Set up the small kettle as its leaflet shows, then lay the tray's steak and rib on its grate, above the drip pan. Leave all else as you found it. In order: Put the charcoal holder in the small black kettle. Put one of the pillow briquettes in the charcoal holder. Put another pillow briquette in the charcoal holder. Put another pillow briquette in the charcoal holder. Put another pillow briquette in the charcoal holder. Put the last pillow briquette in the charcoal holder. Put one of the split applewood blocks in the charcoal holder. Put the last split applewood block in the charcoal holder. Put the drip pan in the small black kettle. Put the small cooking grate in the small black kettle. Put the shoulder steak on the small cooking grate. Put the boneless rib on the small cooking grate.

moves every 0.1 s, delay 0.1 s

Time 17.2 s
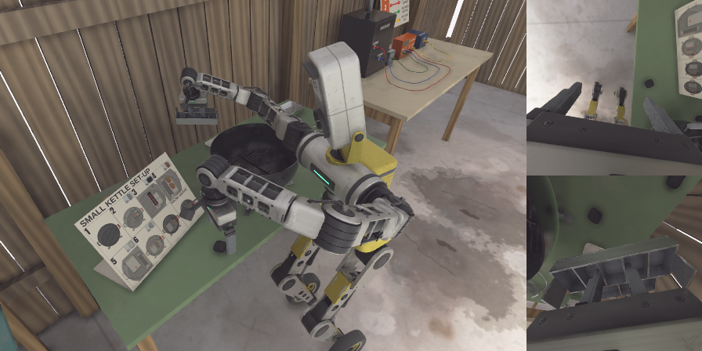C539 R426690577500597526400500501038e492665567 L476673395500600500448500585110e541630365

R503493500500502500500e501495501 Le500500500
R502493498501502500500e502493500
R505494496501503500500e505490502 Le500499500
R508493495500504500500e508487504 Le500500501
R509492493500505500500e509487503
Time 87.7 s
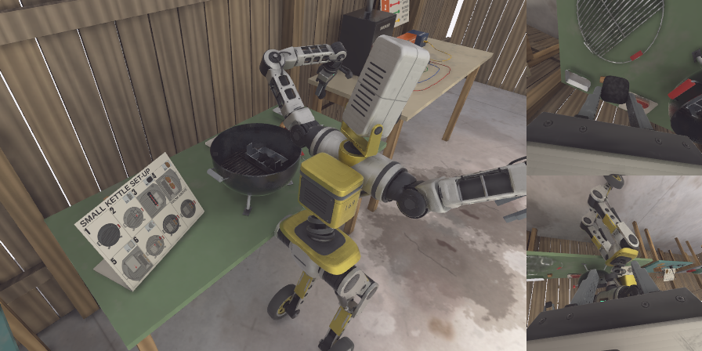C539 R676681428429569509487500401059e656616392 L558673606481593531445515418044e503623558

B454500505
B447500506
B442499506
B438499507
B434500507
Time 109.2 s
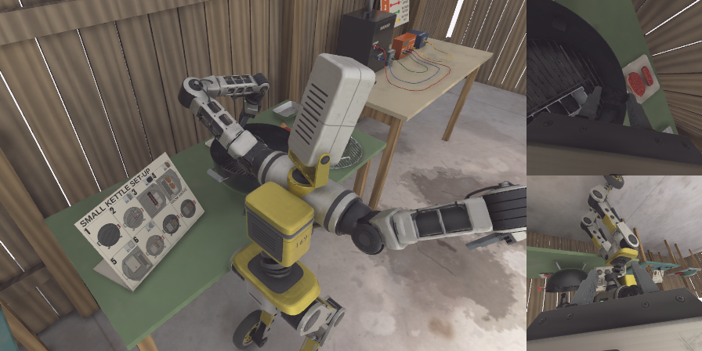C539 R641681405428569504495500400059e623616368 L476690565462590523499475597044e441628508

L508512492495517504500
L508512492496517504500
L508511492496517505500
L508511492496517505500
L508511492496518505500
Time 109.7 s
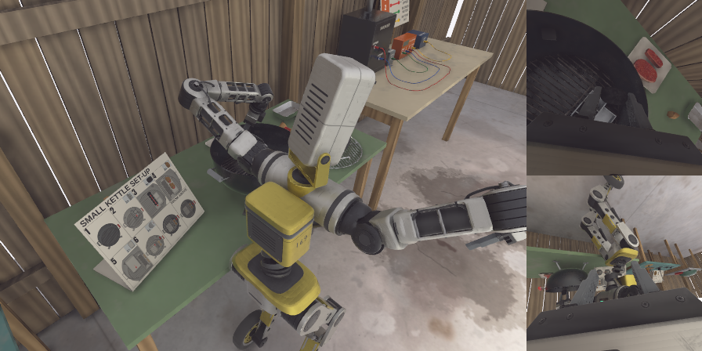C539 R641681405428569504495500400059e623616368 L480696561463589528533485593044e441629509

L507511492496517505500
L507511492496517506500
L508512492496517506500
L508511492496516505500
L506509494497513504500
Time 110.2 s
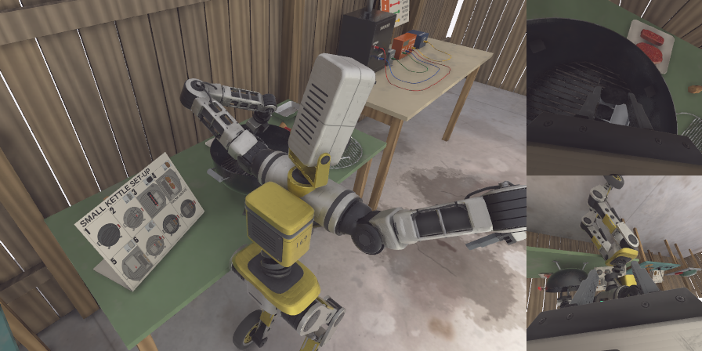C539 R641681405428569504495500400059e623616368 L484702556464587533562496578044e442630511

L504506496498509503500
L502503497499505502500
hold
L500500500
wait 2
L500512500
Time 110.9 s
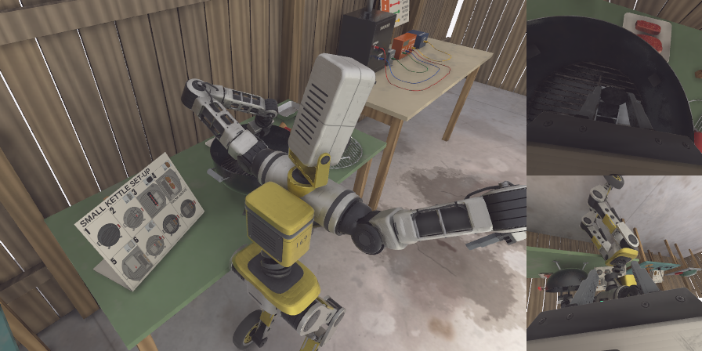C539 R641681405428569504495500400059e623616368 L486704555464587534569500573044e442631512

L501524500
L501527500500501500500
L501523500
L500518500
L500514500
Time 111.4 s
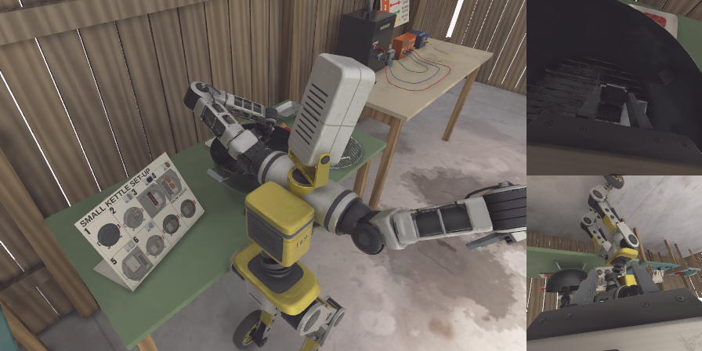C539 R641681405428569504495500400059e623616368 L486715555464587535569500572044e443637518

L500509500
L500505500
L500502500
hold
hold
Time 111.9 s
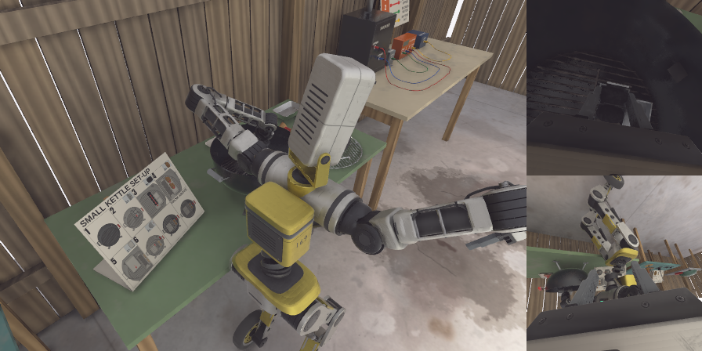C539 R641681405428569504495500400059e623616368 L486719555464587535569500572044e444639519

L500500500500500500515
hold
hold
hold
L500497500
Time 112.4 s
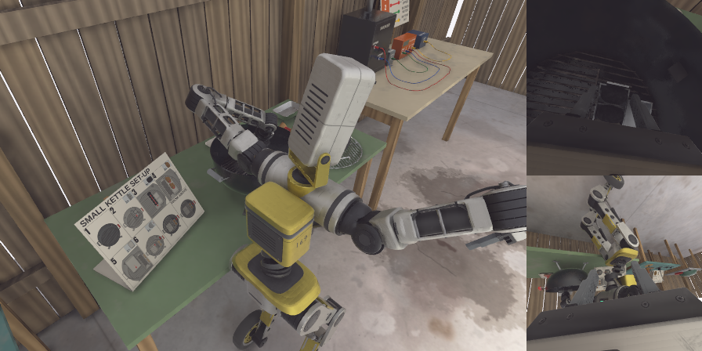C539 R641681405428569504495500400059e623616368 L486719555464587535569500572059e444639519

L497482499500498500500
L493466497500496499500
L484458493499493498500
L475459490498490498500
L470462489499489497500
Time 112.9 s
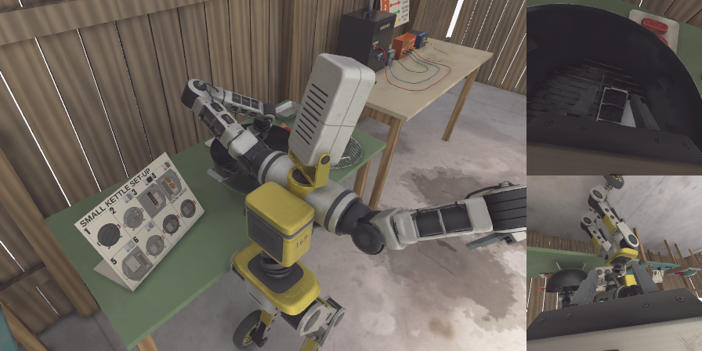C539 R641681405428569504495500400059e623616368 L481704553463588531563499577059e440626505

L470466489499490498500
L477474491499494499500e489494468
L486484495e490504482
L493493498e494505493
Le498502499
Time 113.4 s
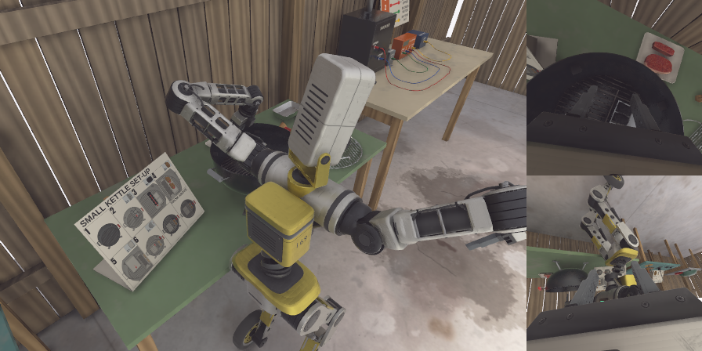C539 R641681405428569504495500400059e623616368 L469691548463589526554498584059e435624490

hold
hold
B496500500
B487500500
B474500500
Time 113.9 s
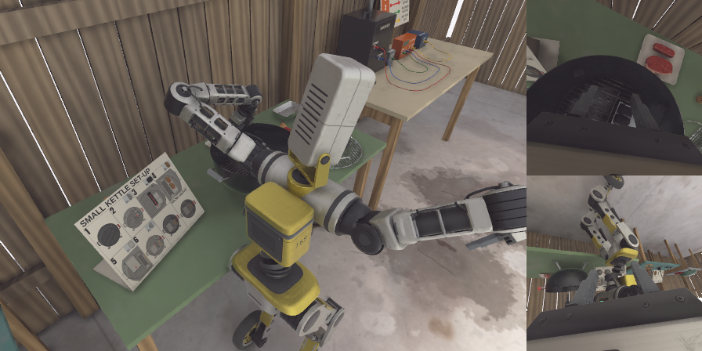C539 R639681404428569503495500400059e622616366 L468690547462589526554499584059e433624488

B461500500
B450500499
B443500499
B440500499
B440500500
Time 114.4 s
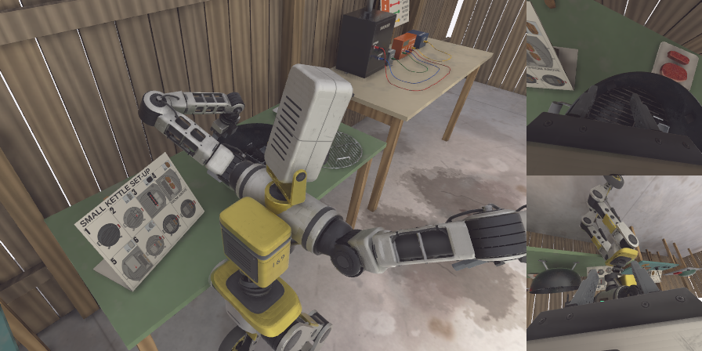C539 R620681383428569504495500400059e603616346 L449690527462589526554499584059e415624469

B443500500
B449500500
B458500499
B470500499
B484500500
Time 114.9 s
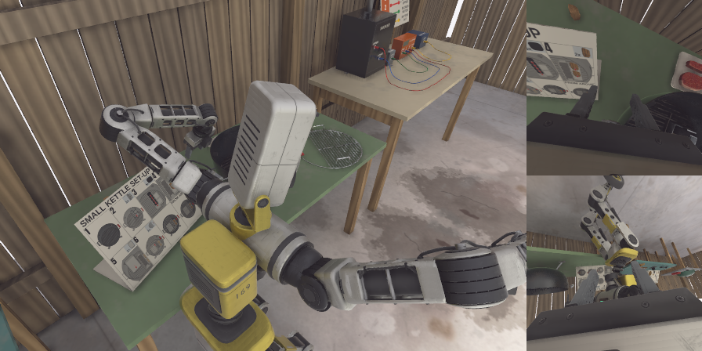C539 R602681364428570504495500400059e585616327 L431690508463589526554498584059e397624451

hold
hold
hold
hold
hold
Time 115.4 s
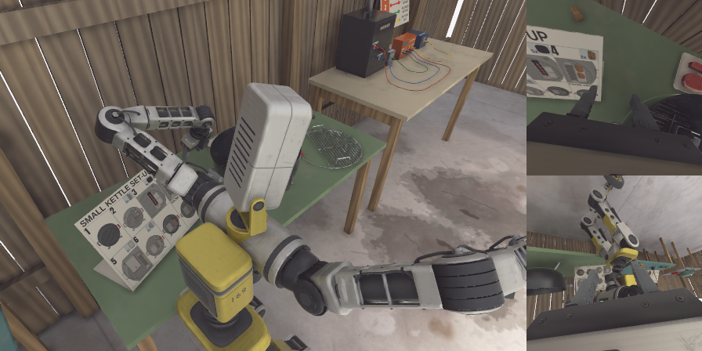C539 R602681364428569504495500400059e584616327 L431690508463589526554498584059e396624450

hold
L491490513500498499510
L482480525500496499500
L478474532499494499500
L476473534499494499500
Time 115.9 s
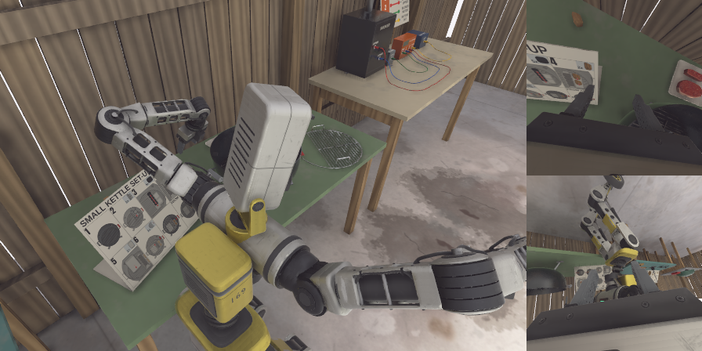C539 R602681364428569504495500400059e584616327 L424683517462590523550498587069e397624451

L472476530499494499500
L467481524500494499500
L460488516500494499500
L454494509500494499500
L450498504500495499500
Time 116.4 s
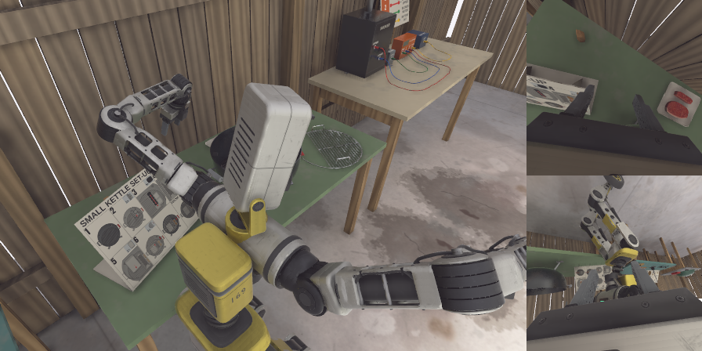C539 R602681364428569504495500400059e584616327 L404674527463591517539498592069e396625451

L449500502500495499500
L449502501500494499500
L451505500500494499500
L456514497500494499500
L462524493499494499500
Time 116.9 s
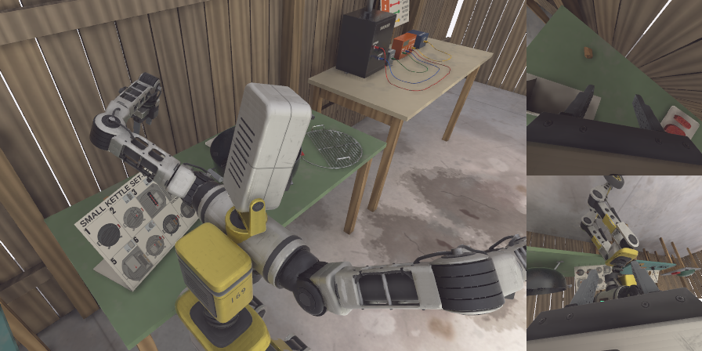C539 R602681364428569504495500400059e584616327 L377677527464592513529498596069e392629447

L467532491499494499500
L470538489500494499500
L471540487500494499500
L471540487499494499500
L471541488499494499500
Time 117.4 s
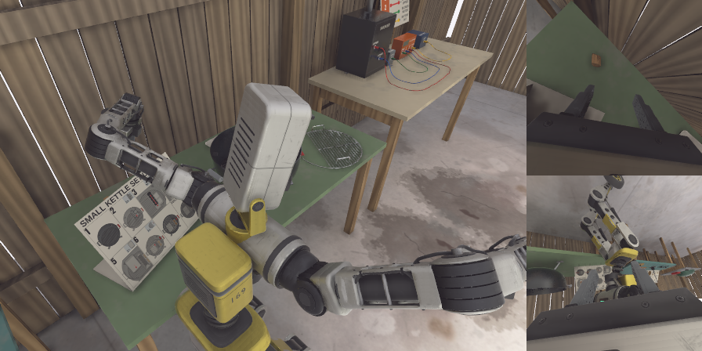C539 R602681364428569504495500400059e584616327 L360698520465593508518499598069e388635445

L471541488500494499500
L471540487500494498500e493519501
L471540487499494498500e494520503
L471540488499494499500e495521506
L472540488499494499500
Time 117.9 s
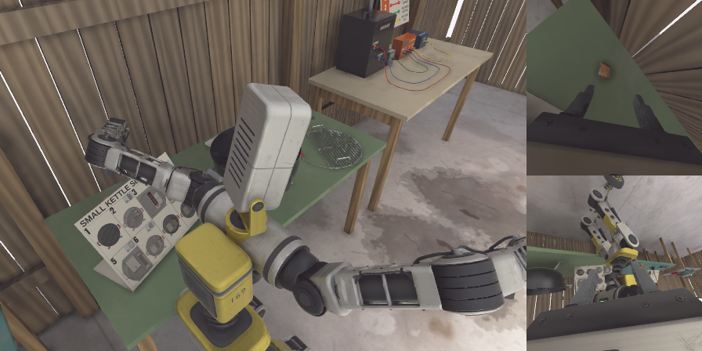C539 R602681364428569504495500400059e584616327 L344720513467594503506499600069e385646447

L473538488499494499500
L475534489500495499500
L482525492500497499500
L489516495500498500500
L494507498
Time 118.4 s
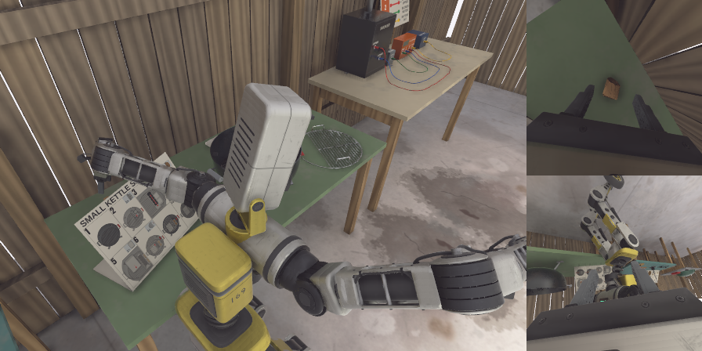C539 R602681364428569504495500400059e584616327 L333736507469595500498500600069e384655451

hold
L500500500
hold
L500502500
L500514500
L501526500500501500500
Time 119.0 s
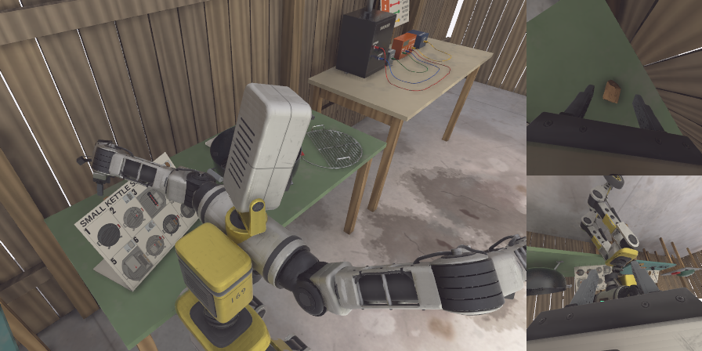C539 R602681364428569504495500400059e584616327 L332739507469595499498500600069e384657452

L501531501
L500530501500501500500
L500524501
L500518500
L500512500
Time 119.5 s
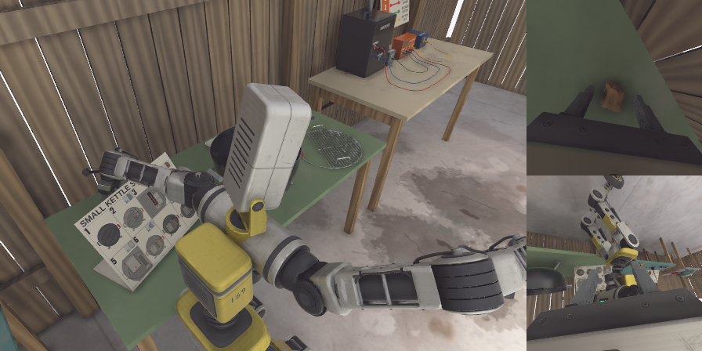C539 R602681364428569504495500400059e584616327 L332754508469595500500500600069e385665457

L500507500e500508501
hold
hold
hold
hold
L500500500500500500460
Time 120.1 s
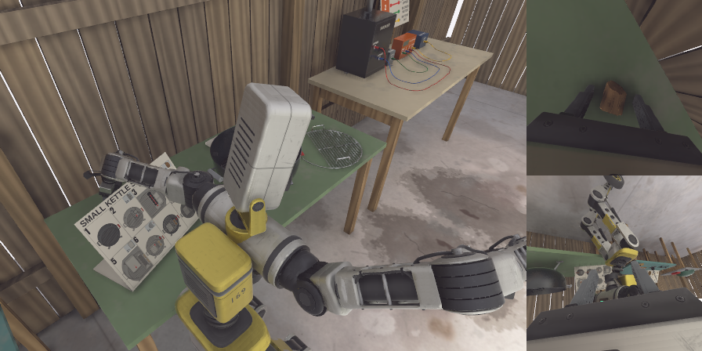C539 R602681364428569504495500400059e584616327 L332756508469595500500500600069e385667457

L500500500500500500460
L500500500500500500460
L500500500500500500462
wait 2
L502491501
L507475503
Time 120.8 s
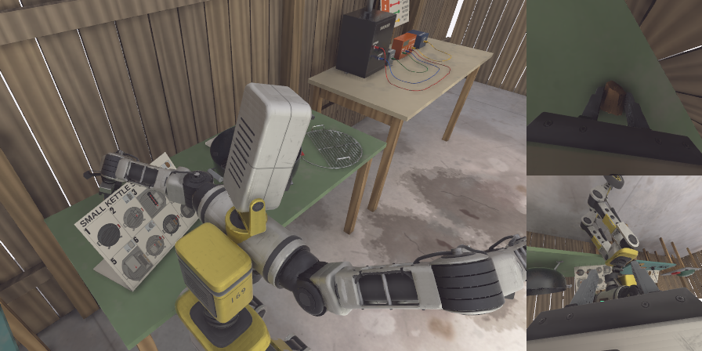C539 R602681364428569504495500400059e584616327 L332755508469595500500500600038e385666456

L514462507
L523459513
L529461517e501478495
L532462519
L532462519
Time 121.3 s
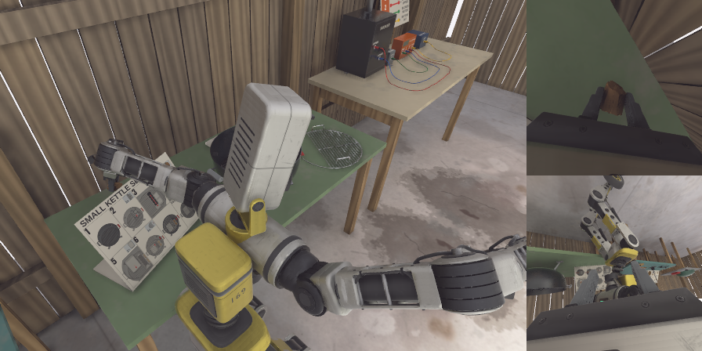C539 R602681364428569504495500400059e584616327 L343735514469595500500500600038e385652453

L533462519
L533462519
L533462519
L533462519e505494508
L533463519e505497510
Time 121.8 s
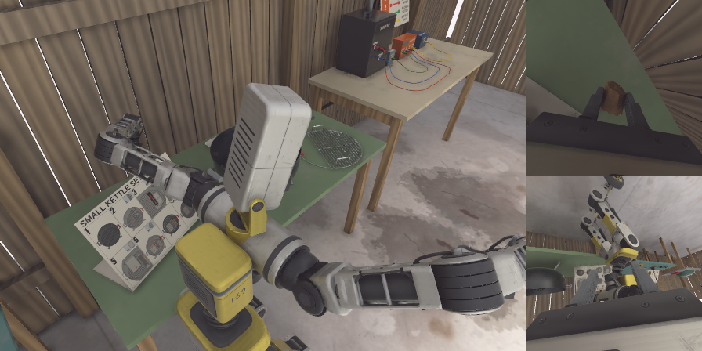C539 R602681364428569504495500400059e584616327 L361714525469595500500500600038e388645456

L532463519
L533463520
L534464519
L536469517
L540477515
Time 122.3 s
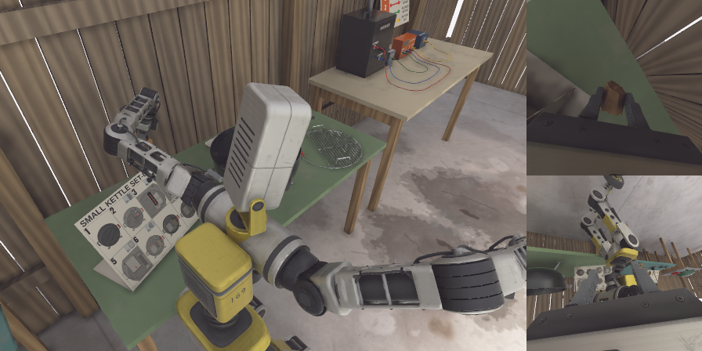C539 R602681364428569504495500400059e584616327 L379694536469595500500500600038e393644465

L545488513
L550495512500501500500
L552499511500502500500e515502520
L552500510500504499500e517495518
L552500510500506499500e519494518
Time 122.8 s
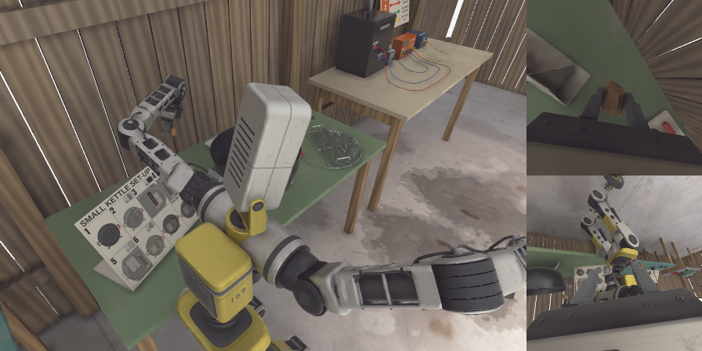C539 R602681364428569504495500400059e584616327 L405688543468595500501500600038e400645476

L551500510500508499500e520497519
L549500510500509500500e522490516
L549500510501510500500e527477513
L552499510501511499500e532474513
L554499511501511499500
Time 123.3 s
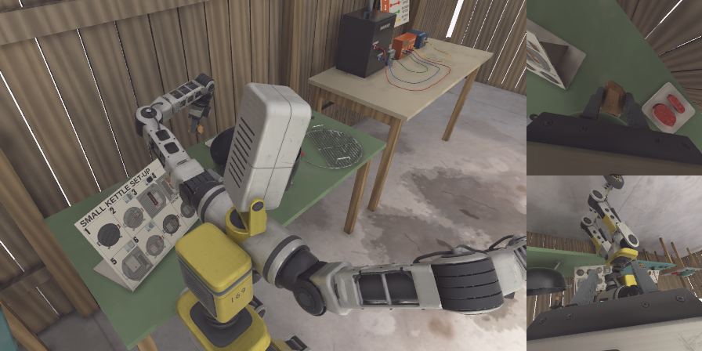C539 R602681364428570504495500400059e584616327 L432689549468595505517501599038e414637486

L554500510500511499500
L555503507500512499500
L554506503501512499500
L553509498501511499500
L553512495500511499500e529499508
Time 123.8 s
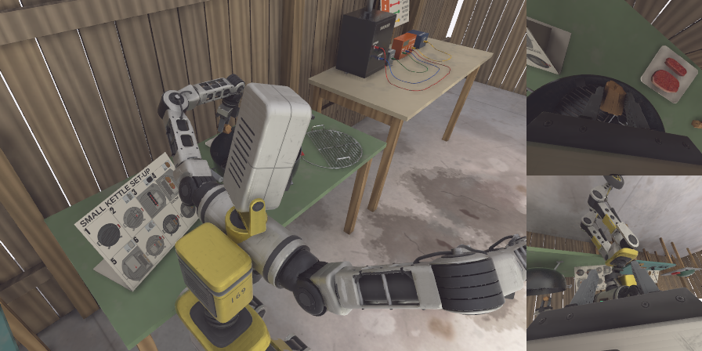C539 R602681364428570504495500400059e584616327 L461691553470595511537501593038e433630492

L553513493500512499500e530501508
L552514493500512499500e532500506
L552513492500511499500e535500505
L552514492500511500500e537502504
L551514492501511500500
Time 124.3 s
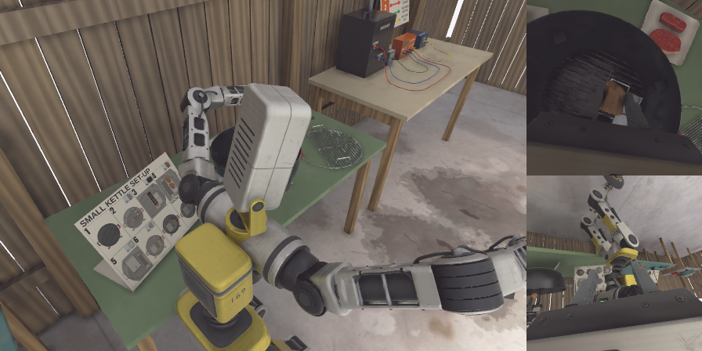C539 R602681364428570504495500400059e584616327 L490698550474595517556501583038e452631496

L549513493501510499500
L544511493500509499500
L532509495500507500500
L518505497500504500500e511509502
L508502499500502499500e501507503
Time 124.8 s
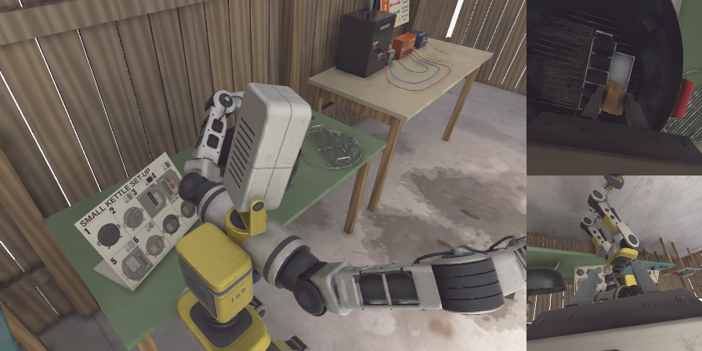C539 R602681364428569504495500400059e584616327 L512705547477595521568500573038e467634497

hold
hold
hold
L489499511
L479499522
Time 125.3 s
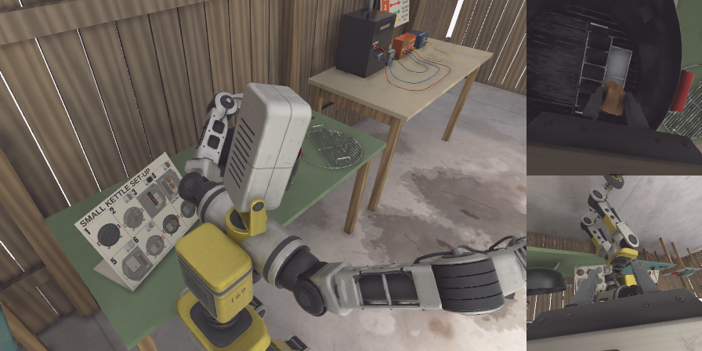C539 R602681364428569504495500400059e584616327 L512705549478595522569500572038e466635498

L475500526
L477501524
L483500517
L490500510
L495500505
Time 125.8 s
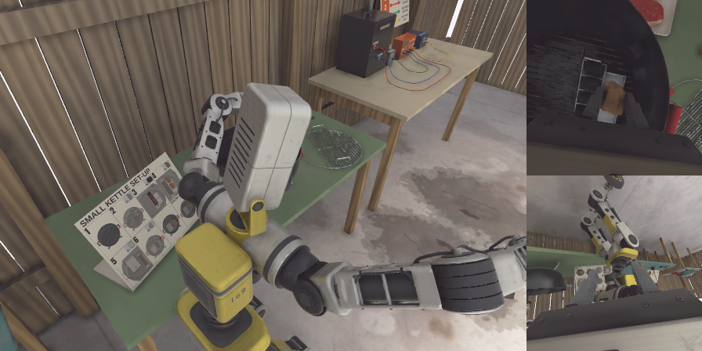C539 R602681364428569504495500400059e584616327 L501705559478595521569500572038e461638499

hold
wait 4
L501499500
hold
hold
hold
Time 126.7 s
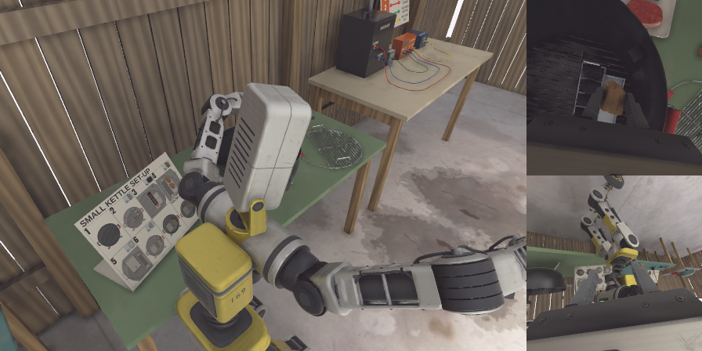C539 R602681364428569504495500400059e584616327 L501705559478595521569500572038e461638499

L500512500
L500524500
L500527500
L500523499
L501518499
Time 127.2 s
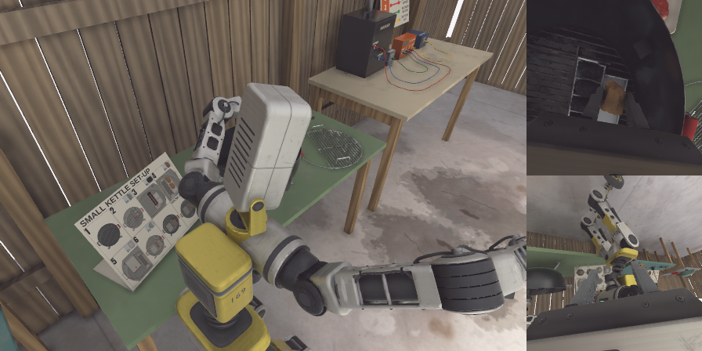C539 R602681364428569504495500400059e584616327 L501715559478595521569500572038e463642501

L500514500
L500509500
L500505500
L500502500
hold
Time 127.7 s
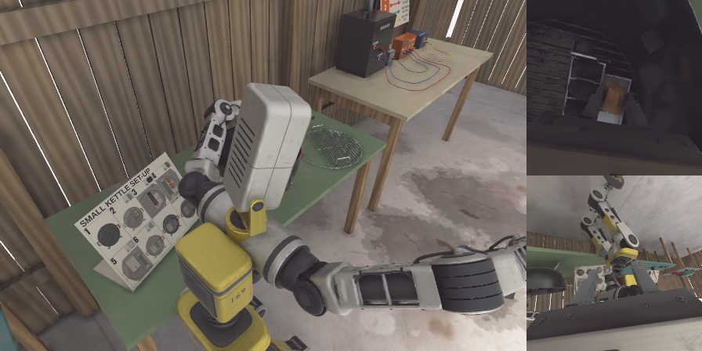C539 R602681364428569504495500400059e584616327 L501720559478595521569500572038e463644501

hold
R500500500500500500510 L500500500500500500510
hold
hold
hold
R505500506499502499500e504503501 L500490499e496498500
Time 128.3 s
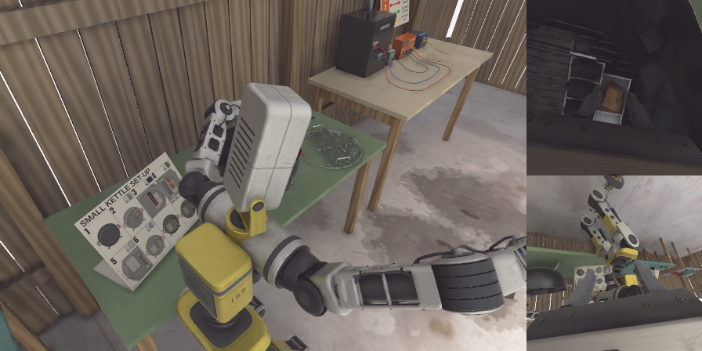C539 R602681364428569504495500400069e584616327 L501720559478595521569500572048e463644501

R515501518497507497500e510507505 L500472497
R520502525495511495500e511506510 L500459492
R519502526494512494500e508504510 L501454485
R509501519494513494500e500499503 L501453479
R496501506494514494500e489494489 L501454476
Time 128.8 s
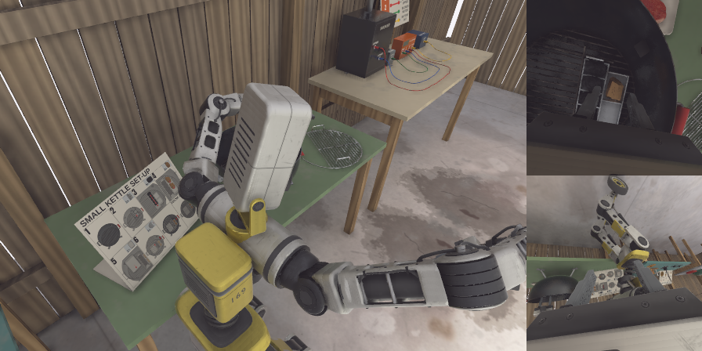C539 R609682375435575509479493403069e588618331 L501702555478595522569500572048e458634498

R485501493495513493500e480494473 L501458471
R478501484495511494500e474496466 L501466466
R479501483496509496500e476500469 L501477462e485488492
R485500488497506497500e483502477 L501489458e484495496
R492500494498503498500e491502487 L502497462e488496497
